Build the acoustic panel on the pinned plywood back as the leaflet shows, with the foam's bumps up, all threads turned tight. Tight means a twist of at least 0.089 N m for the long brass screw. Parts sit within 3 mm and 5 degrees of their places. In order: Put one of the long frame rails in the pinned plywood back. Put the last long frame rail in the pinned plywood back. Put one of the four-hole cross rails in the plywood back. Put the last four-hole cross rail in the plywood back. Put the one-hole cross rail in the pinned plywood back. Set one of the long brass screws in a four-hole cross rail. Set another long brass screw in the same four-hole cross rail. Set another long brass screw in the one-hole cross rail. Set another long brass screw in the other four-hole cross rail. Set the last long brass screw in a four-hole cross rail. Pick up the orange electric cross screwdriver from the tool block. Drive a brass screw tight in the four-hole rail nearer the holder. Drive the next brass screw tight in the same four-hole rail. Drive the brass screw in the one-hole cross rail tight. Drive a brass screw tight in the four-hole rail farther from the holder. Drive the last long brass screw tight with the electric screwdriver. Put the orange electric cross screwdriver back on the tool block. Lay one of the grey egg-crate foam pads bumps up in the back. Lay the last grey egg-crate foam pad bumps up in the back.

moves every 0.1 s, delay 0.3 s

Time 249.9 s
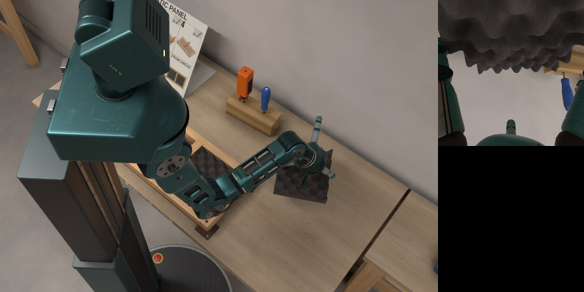C557 R570806446517576563426468560148t500403647i595555638m401557634e493769388

R449494511501487502500
R449494511501487502500
R448495511501487502500
R448497512502487501500
R448498512501487500500
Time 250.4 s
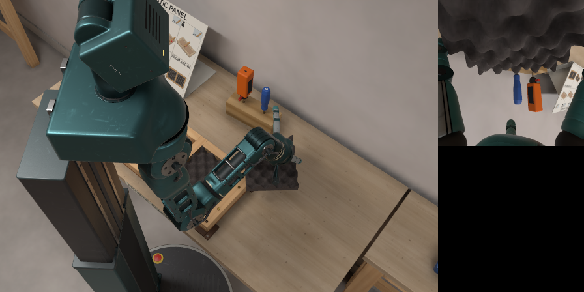C557 R541802452500575566415466539148t500403647i594554639m401557634e479772381

R448499511501486500500
R448500511501485500500
R449501512500486499500i496498503
R449501513500486499500
R448501513501485500500
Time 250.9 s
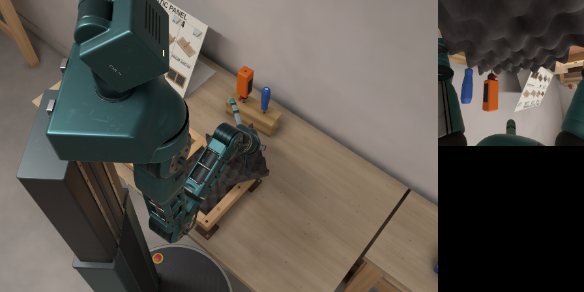C557 R512801459484574565408465517148t500404648i593554640m401557634e470773373

R449501513501486500500
R449501513500486500500
R449501513500486500500
R448501514500487500500
R448501514500487501500
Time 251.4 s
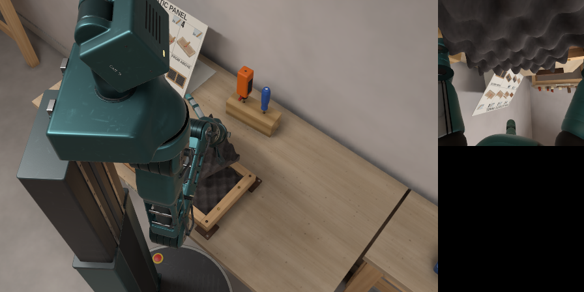C557 R483801465469575559406467492148t500405648i593553640m401557634e469772369

R449502514500487501500
R451502513500488501500
R454503512500489501500
R465506509500492502500
R478507506500495501500
